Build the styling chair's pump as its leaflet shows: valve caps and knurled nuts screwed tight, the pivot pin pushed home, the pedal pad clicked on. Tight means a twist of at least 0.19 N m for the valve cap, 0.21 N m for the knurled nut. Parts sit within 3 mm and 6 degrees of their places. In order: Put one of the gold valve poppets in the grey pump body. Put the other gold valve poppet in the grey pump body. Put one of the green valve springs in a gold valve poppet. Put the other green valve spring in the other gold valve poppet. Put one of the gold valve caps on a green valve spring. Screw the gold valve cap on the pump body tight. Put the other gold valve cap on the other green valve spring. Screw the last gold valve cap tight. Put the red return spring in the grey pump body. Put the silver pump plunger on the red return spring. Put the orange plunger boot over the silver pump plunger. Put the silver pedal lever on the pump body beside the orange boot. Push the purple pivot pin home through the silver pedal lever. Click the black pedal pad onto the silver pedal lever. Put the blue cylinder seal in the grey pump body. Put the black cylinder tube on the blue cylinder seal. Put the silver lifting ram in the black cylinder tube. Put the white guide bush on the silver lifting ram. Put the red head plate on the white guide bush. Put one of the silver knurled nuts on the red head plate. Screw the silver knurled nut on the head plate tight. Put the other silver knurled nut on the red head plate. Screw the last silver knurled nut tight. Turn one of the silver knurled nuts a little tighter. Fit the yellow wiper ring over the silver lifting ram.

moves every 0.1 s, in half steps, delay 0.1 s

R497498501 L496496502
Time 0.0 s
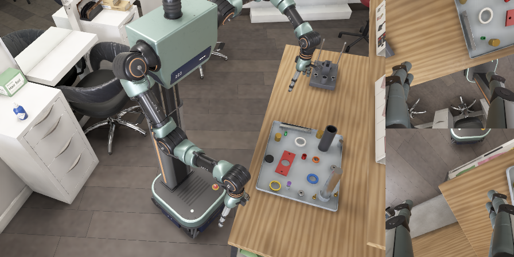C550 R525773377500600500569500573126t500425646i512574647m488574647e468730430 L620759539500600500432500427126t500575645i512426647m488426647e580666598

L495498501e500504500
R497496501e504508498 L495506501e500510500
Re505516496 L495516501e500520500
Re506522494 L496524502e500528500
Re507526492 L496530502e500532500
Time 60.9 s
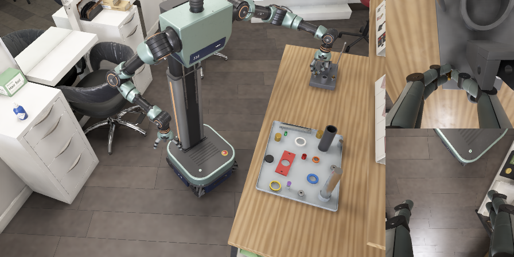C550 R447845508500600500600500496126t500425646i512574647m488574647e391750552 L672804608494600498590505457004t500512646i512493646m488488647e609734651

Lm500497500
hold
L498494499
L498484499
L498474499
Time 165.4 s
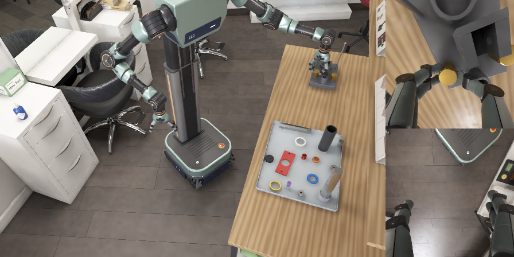C550 R442827525500600500600500497126t500425646i512574647m488574647e386732569 L671803606500600501562501421022t500519645i512480647m488479647e602734643

L496496502500618500500t500488496
L496496502500618500500t500489496
L496496502500588500500t500494498i500504499m500505499
L498496503500540500500t500500499i500499500m500499500
L499496502500480500500t500501500i500498500m500498500
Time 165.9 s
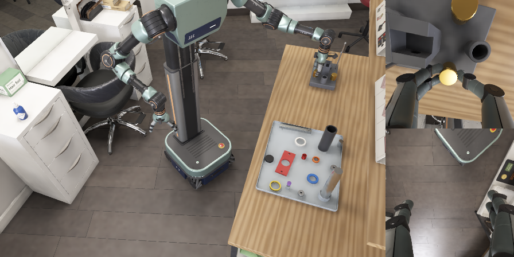C550 R442827525500600500600500497126t500425646i512574647m488574647e386732569 L671803606500600501474501403023t500520645i512481647m488479647e601734643

L499496502498422499500t500502500i500496500m500496500
L499498502498390499500t500503500i500495500m500496500
L499500502500382500500
L500498500500382500500m500499500
L499498502500384500500t500499500i500501500m500502500
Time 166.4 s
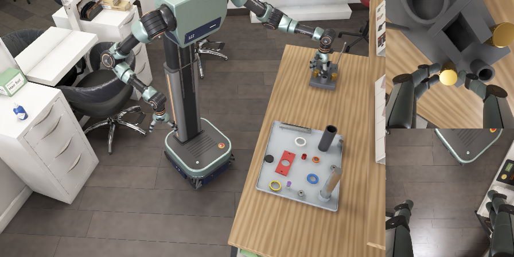C550 R442827525500600500600500497126t500425646i512574647m488574647e386732569 L671803606500600501551500414032t500524645i512476647m488474647e602734643

L499498502500382500500t500495500i500505500m500506500
L499498502500382500500
L499498502500410500500t500495500i500505500m500506500
L499496502500458500500t500499500i500501500m500502499
L500496500500520500500t500495498i500504499m500506498
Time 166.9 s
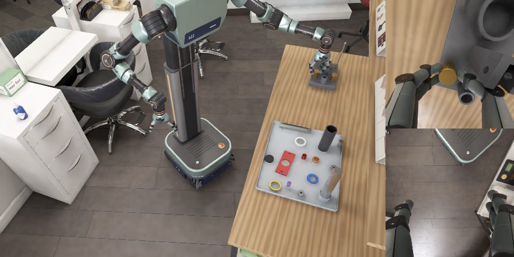C550 R442827525500600500600500497126t500425646i512574647m488574647e386732569 L672803607499600501600501490025t500521646i512479647m488478648e602734642

L498498499500576500500t500490496i500508497m500509496
L498498499500610500500t500488495i500510496m500511496
L497498501498620499500
L497496501498618499500t500488496i500510497m500511497
L497496501500620500500
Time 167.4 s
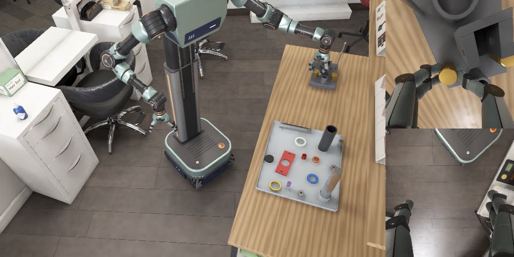C550 R442827525500600500600500497126t500425646i512574647m488574647e386732569 L671803606500600500563500423022t500519645i512480646m488479646e602734643

L497496501501622498500
L499496502500618500500t500489496m500510497
L498496503500590500500t500495498i500504499m500505499
L499496502500544500500t500500499i500499500m500499500
L501496503500482500500t500501500i500498500m500498500
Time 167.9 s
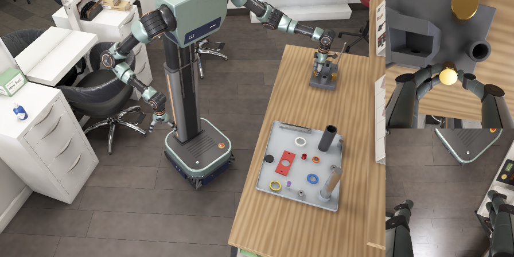C550 R442827525500600500600500497126t500425646i512574647m488574647e386732569 L671803606500600500474500403023t500520645i512480646m488480647e601734643

L502498501500426500500t500502500i500497500m500497500
L499498502500394500500t500503500i500496500m500496500
L499498502500384500500
L499498502500382500500t500502500
L499498502500378500500t500502500
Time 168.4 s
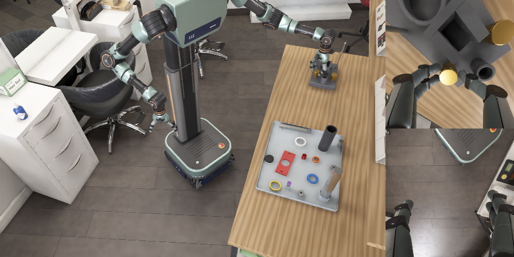C550 R442827525500600500600500497126t500425646i512574647m488574647e386732569 L672803606500600501549501413031t500524645i512476646m488475647e602734643

L499498502501382498500t500496500i500504500m500506499
L499498502501386498500m500506500
L499498502498408499500i500504500
L499498502498452499500t500496500i500501500m500499500
Lt500499500i500501500m500502499
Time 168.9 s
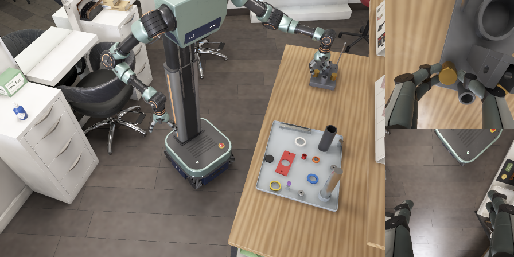C550 R442827525500600500600500497126t500425646i512574647m488574647e387732569 L672803607500600500600500490026t500521645i512479647m488477647e602734643

Lt500495499i500505499m500507498
Lt500492497i500507498m500511497
hold
L498496499500506500500t500491497i500508498m500511497
L498496499500542500500
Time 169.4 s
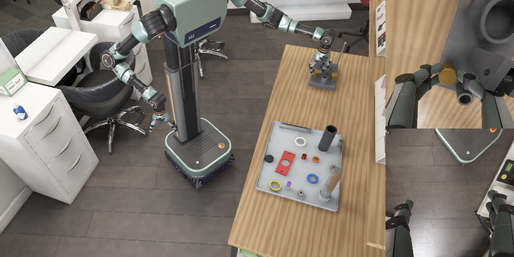C550 R442827525500600500600500497126t500425646i512574647m488574647e386732569 L672803607500600500600500491023t500519645i512480646m488478647e602734643

L498498499500586500500t500490496i500508497
L498498499500608500500
L498496499500618500500t500489496i500509497m500511497
L497496501500618500500
L497496501500620500500
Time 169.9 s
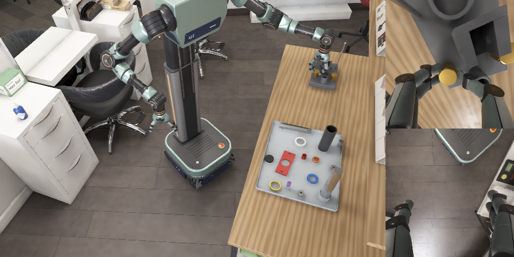C550 R442827525500600500600500497126t500425646i512574647m488574647e386732569 L671803606500600500559500419022t500519645i512480646m488479647e602734643

L497496501501618498500
L496496502501612498500t500490496i500507498m500510497
L498496503500582500500t500496499i500503499m500504499
L498498503500534500500t500501500i500499500m500499500
L499496502500476500500t500501500i500498500m500498500
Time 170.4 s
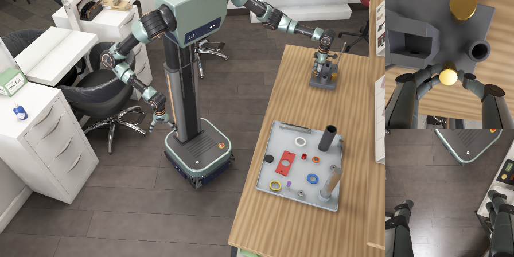C550 R442827525500600500600500497126t500425646i512574647m488574647e386732569 L671803606500600500473500404023t500521645i512481646m488479647e601734643

L499498502500422500500t500502500i500496500m500496500
L499498502500392500500t500503500i500496500m500496500
L499498502500384500500
L499498502500380500500
L499498502500380500500t500499500m500502500
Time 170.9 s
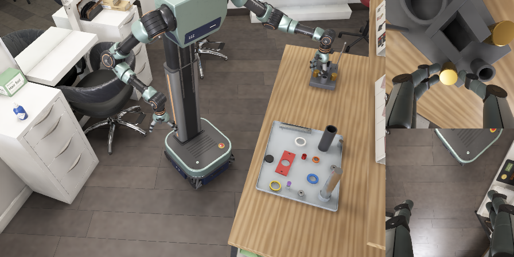C550 R442827525500600500600500497126t500425646i512574647m488574647e386732569 L671803606500600501550501414032t500524645i512476646m488474647e602734643

L499498502498382499500t500495500i500504501m500506500
L501498503498384499500
L499498502500412500500t500495500i500504500m500506500
L499496502500456500500t500498500i500506500m500501500
L498498499500514500500t500497499i500503499m500505498
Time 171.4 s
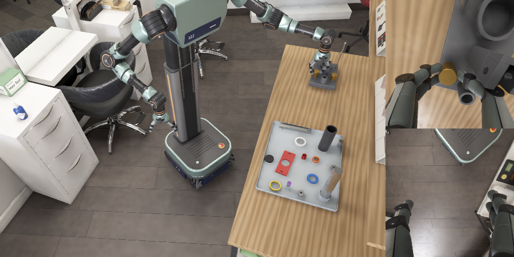C550 R442827525500600500600500497126t500425646i512574647m488574647e386732569 L672803607499600500599501489025t500521646i512479647m488477648e602734643

L499498497500574500500t500492497i500506498m500509497
L499498497500606500500t500490496i500507497m500510497
L498496499501618498500m500508498
L497496501501620498500t500490496i500508497m500509497
L497496501500618500500t500489496i500509497
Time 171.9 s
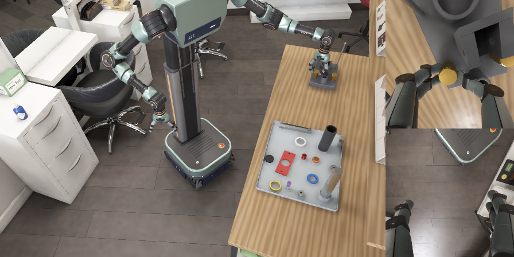C550 R442827525500600500600500497126t500425646i512574647m488574647e386732569 L671803606500600501563501422022t500519645i512480647m488479647e602734643

L497496501500616500500t500488496i500510497m500511497
L498496503500618500500m500510497
L498496503500592500500t500494498i500505499m500505499
L499496502500546500500t500499500i500499500m500499500
L501496503500486500500t500501500i500498500m500498500
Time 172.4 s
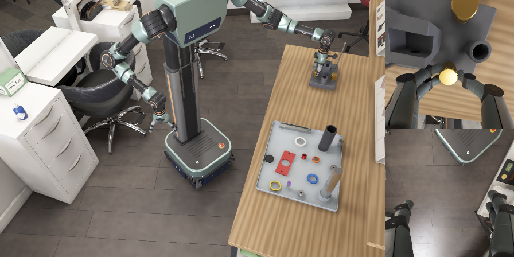C550 R442827525500600500600500497126t500425646i512574647m488574647e386732569 L671803606500600500474500404023t500520645i512480647m488479647e601734643

L501498503500428500500t500502500i500497500m500497500
L501498503500392500500t500503500i500496500m500496500
L499498502500382500500t500503499i500496500
L499498502500380500500m500498500
L499498502500380500500t500502500
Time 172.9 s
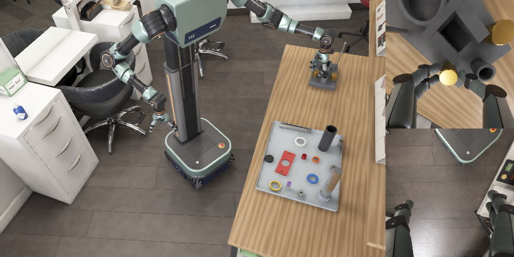C550 R442827525500600500600500497126t500425646i512574647m488574647e386732569 L672803606500600501548501412031t500524645i512476647m488475647e602734643

L499498502501382498500t500496501i500505500m500506500
L499498502501382498500
L497498501498408499500t500495500i500505500m500506500
L499496502498454499500t500495500i500505500m500500499
L500496500500488500500t500496498i500503499m500504498
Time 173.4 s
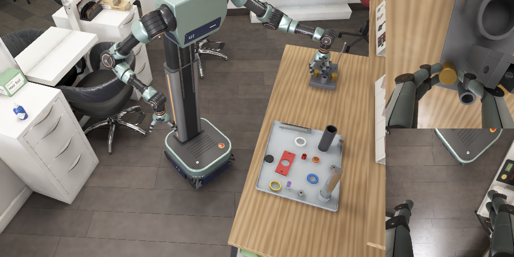C550 R442827525500600500600500497126t500425646i512574647m488574647e387732569 L671803607500600500599500489025t500521646i512479647m488478648e602734643

Lt500491497i500506498m500509497
L498498499500500500500t500487495i500510496m500513496
hold
Li500511496m500513496
L498496499500526500500i500510497
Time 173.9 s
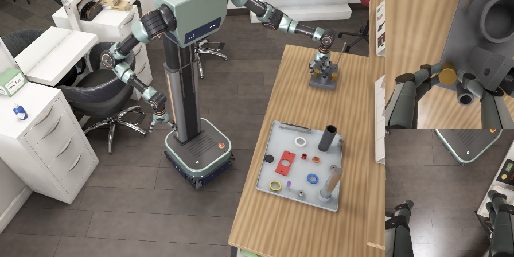C550 R442827525500600500600500497126t500425646i512574647m488574647e386732569 L672803607500600501600501491022t500519645i512480646m488478647e602734642

L498496499500572500500
L498496499500606500500m500511497
L498496499500616500500t500489496i500509497m500510497
L497496501500620500500t500491497i500508498m500509498
L497496501500618500500t500489496i500509497m500510497
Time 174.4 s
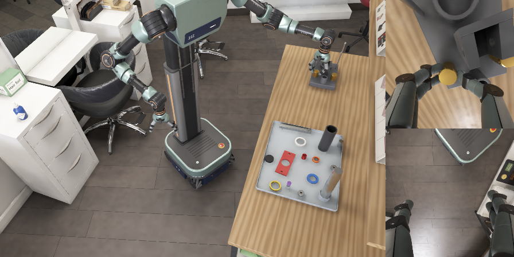C550 R442827525500600500600500497126t500425646i512574647m488574647e386732569 L671803606500600501563501423022t500519645i512480646m488479647e602734642

L497498501500616500500t500488495m500511497
L496498502500616500500t500487495i500510497
L496496502500594500500t500494498i500505499m500506499
L498496503500544500500t500500501i500500501m500499500
L501498503498484499500t500501500i500498500m500498500
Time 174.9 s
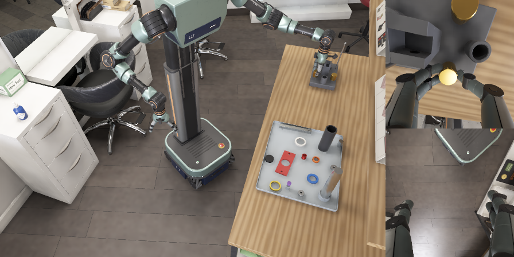C550 R442827525500600500600500497126t500425646i512574647m488574647e386732569 L671803606500600501474501403023t500520646i512480647m488479647e601734643

L501498503498428499500t500502500i500497500m500497500
L499498502500394500500t500503499i500495499m500496499
L499498502500382500500t500505500i500496500m500496500
L499498502500382500500t500505500m500498500
L499498502500380500500t500503500
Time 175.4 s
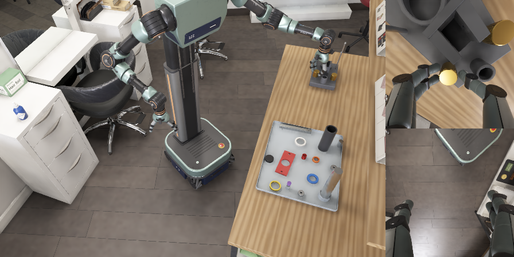C550 R442827525500600500600500497126t500425646i512574647m488574647e386732569 L672803606500600500549500413032t500525646i512476646m488474647e602734643

L499498502500382500500t500494500i500505500m500506500
L499498502500382500500t500494500
L499498502500408500500t500494500i500505500m500506500
L497498501500454500500i500501500m500501500
L498496499t500496498i500503499m500504498
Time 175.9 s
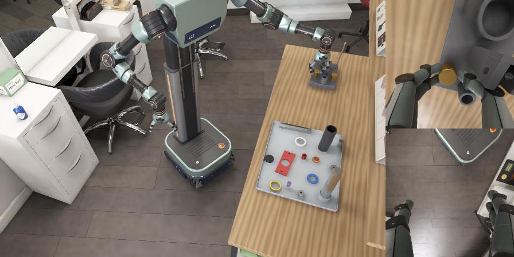C550 R442827525500600500600500497126t500425646i512574647m488574647e387732569 L672803607499600501599501489025t500521646i512479647m488477647e602734642

Lt500491496i500506498m500508497
Lt500487494i500510496m500511496
hold
L498496499498508499500t500486495i500512496m500513496
L498496499498548499500t500481492i500515495m500517494
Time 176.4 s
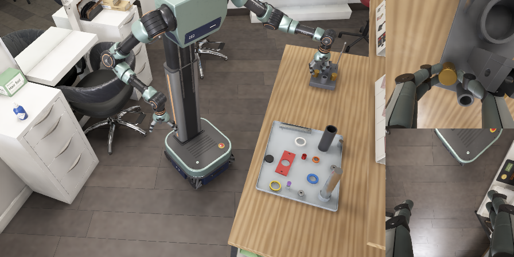C550 R442827525500600500600500497126t500425646i512574647m488574647e386732569 L672803607499600501600501491022t500519645i512480646m488478646e602734642

L498496499500592500500
L497496498501616498500t500481492i500515495m500517494
L497496498501618498500
L496496500500618500500
L496496500500620500500
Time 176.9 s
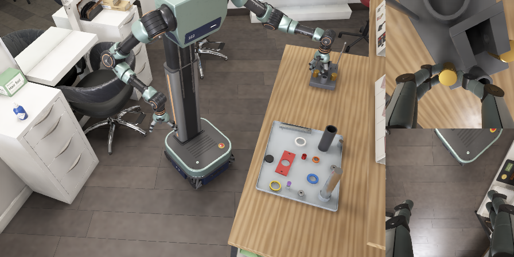C550 R442827525500600500600500497126t500425646i512574647m488574647e386732569 L672803606500600501555501417021t500519645i512481646m488478646e602734643

L495496501500620500500
L496496502500612500500t500485494i500511496m500512496
L501496503500570500500t500495498i500505498m500503499
L499498502500466500500t500501500i500501500m500498501
Lt500502500i500499500m500496500
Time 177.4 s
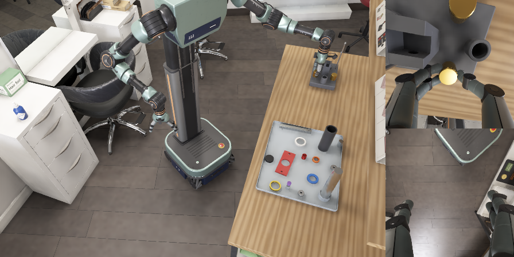C550 R442827525500600500600500497126t500425646i512574647m488574647e386732569 L671803606500600500478500403023t500520645i512480646m488480646e601734643

Lt500503500i500497500m500496500
Lt500503500m500496500
L497498501m500498500
Lt500502500i500498500
Lt500502500i500498500
Lt500502500
hold
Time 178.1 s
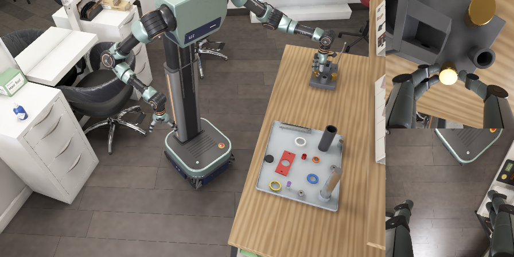C550 R442827525500600500600500497126t500425646i512574647m488574647e386732569 L671803606500600500499500400033t500525645i512476646m488475646e601734643

Li500499500
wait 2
L499496502500472500500t500501500
L499494502498448499500
L499496502498462499500
hold
L497498501500498500500
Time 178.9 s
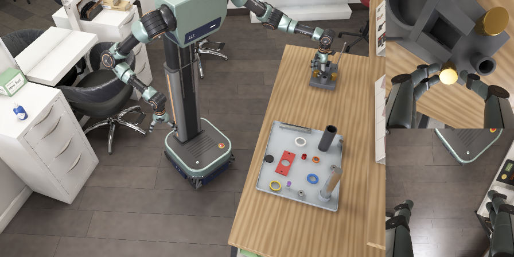C550 R442827525500600500600500497126t500425646i512574647m488574647e386732569 L671803606500600500523500403034t500527645i512475646m488475646e601734644

hold
Lt500497500i500504500m500504500
Lt500496500
Li500504500m500504500
Lt500496500i500504500m500504500
Lt500496500i500504500m500505500
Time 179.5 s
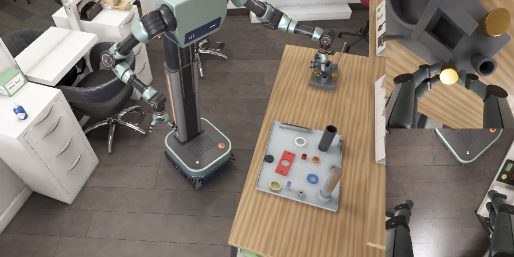C550 R442827525500600500600500497126t500425646i512574647m488574647e386732569 L671803606500600500524500403027t500523645i512478646m488478646e601734644

Lt500501500i500505500m500499500
Lt500492497i500506498m500506498
Lt500482493i500513495m500514495
Lt500477491i500516494m500517494
L498496499500508500500t500483493i500512495m500513495
L497496501500514500500t500481492i500514495m500515495
L497496501500518500500t500479491i500517494m500517494
L497496501500518500500t500477489i500519492m500519492
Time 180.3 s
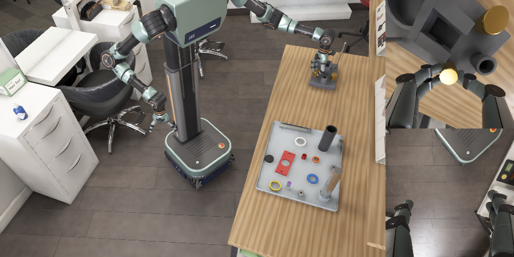C550 R442827525500600500600500497126t500425646i512574647m488574647e386732569 L671803606500600500519500402022t500520645i512481646m488480646e601734643

L497496501500518500500
L497496501500518500500
L497496501500514500500i500518493m500519493
L499496502498508499500
L499496502498506499500
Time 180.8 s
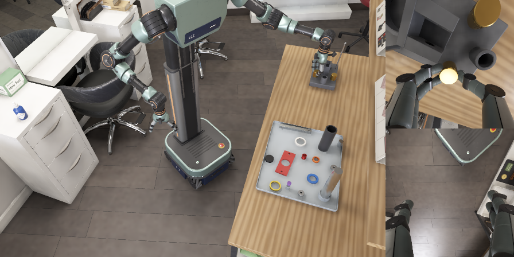C550 R442827525500600500600500497126t500425646i512574647m488574647e386732569 L671803606500600500504500400021t500520644i512481646m488481646e601734643

L499496502500508500500
L500496500500508500500
L500496500500506500500
L500496500501506498500
L499496502501508498500
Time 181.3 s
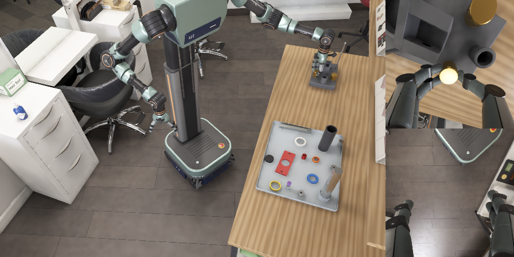C550 R442827525500600500600500497126t500425646i512574647m488574647e386732569 L671803606500600500499500400021t500519644i512481646m488482646e601734643

L499496502498508499500
L500496500498508499500
L500496500500508500500
L500496500500506500500
L500496500500506500500i500519493m500516494
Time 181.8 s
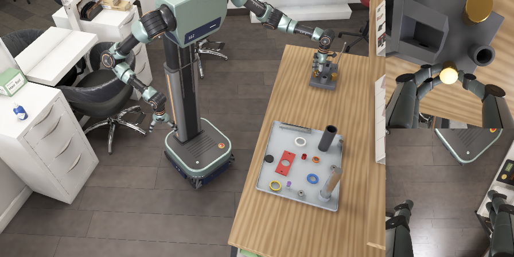C550 R442827525500600500600500497126t500425646i512574647m488574647e386732569 L670803606500600500493500400020t500519644i512481646m488482646e601734644

L500496500500508500500
L500496500500508500500
L500496500498508499500
L500496500498508499500
L499498502500500500500
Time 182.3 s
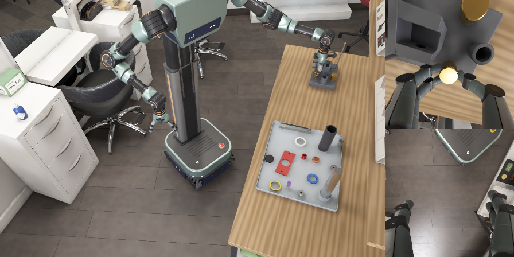C550 R442827525500600500600500497126t500425646i512574647m488574647e386732569 L670803606500600500489500401021t500519644i512480646m488482646e601734644

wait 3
Lt500478490i500520492
Lt500481492i500517493m500514495
L499498502500500500500t500492497i500507498m500506498
Lt500501500i500499500m500499500
Lt500502500i500498500m500498500
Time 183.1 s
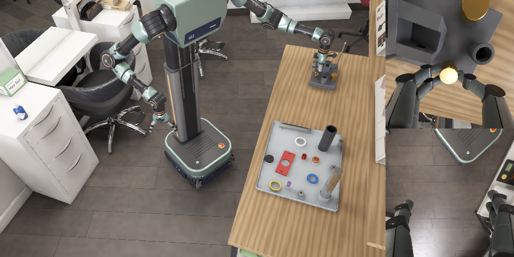C550 R442827525500600500600500497126t500425646i512574647m488574647e386732569 L670803606500600500490500401021t500520644i512480646m488482646e601734643

L498498499t500502500i500497500m500497500
L498486499500502500500t500503500i500497500m500497500
L497470501i500497500m500497500
L493464500500500500500t500501500
L486468497500496500500t500499501i500502500m500500501
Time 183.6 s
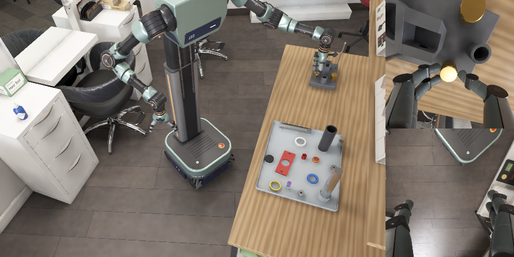C550 R442827525500600500600500497126t500425646i512574647m488574647e387732569 L671800606500600500489500401029t500524645i512476646m488478646e602733645

L474478490500490500500t500498500m500502500
L457490482500484500500t500500501i500501500m500501500
L444498477500480500500t500496499i500503499m500504499
L436502475500478500500t500500501i500501500m500500501
L442502476499480502500t500496499i500503499m500503499
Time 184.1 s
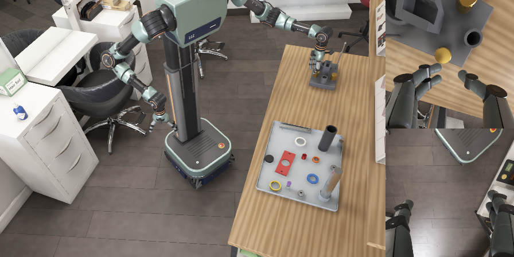C550 R442827525500600500600500497126t500425646i512574647m488574647e386732569 L662796602500600501500501400027t500523645i512478646m488479646e599735650

L457500482497484501500t500501501i500500501m500499501
L475498488m500499500
L490500497500496500500
Lt500501500
hold
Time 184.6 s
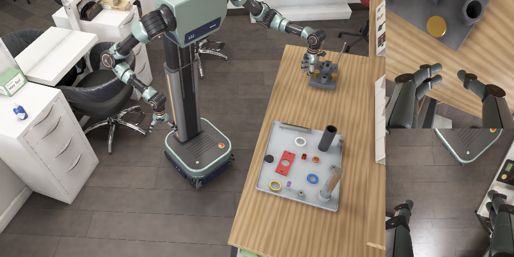C550 R442827525500600500600500497126t500425646i512574647m488574647e386732569 L653797598500600500512500401026t500522646i512479647m488479647e595737653

hold
B504497494
B513491480
B525483464
B534475450
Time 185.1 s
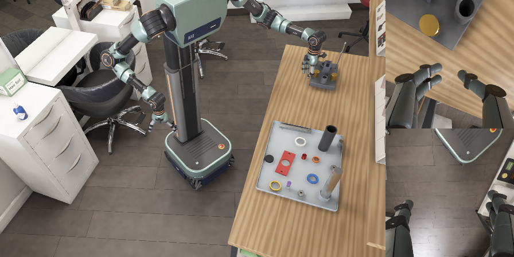C550 R440827525500600499600500494126t500425646i512574647m488574647e386732569 L653797593500600499510499400027t500523646i512479647m488478647e596737648

B541469439
B546466432
B548465429
B545466432
L499496506 B540469438
